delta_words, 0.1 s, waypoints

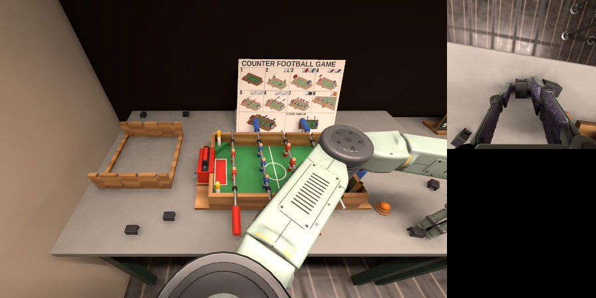R 596 527 203, 0 100 0, -99 0 -16, 37. Base. Head 0 46. Camera 548, 0 72 69, 100 0 0

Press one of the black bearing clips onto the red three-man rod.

R right 0 close 37 B500500500 E502497
